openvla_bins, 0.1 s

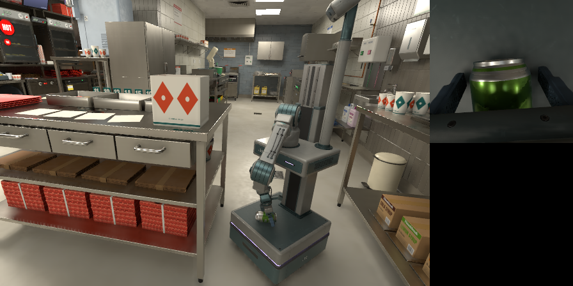R 353 476 1374, 30 90 30, -7 34 -94, 92. Camera 1171, 2 -94 -34

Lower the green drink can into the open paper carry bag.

128 128 128 128 128 128 206
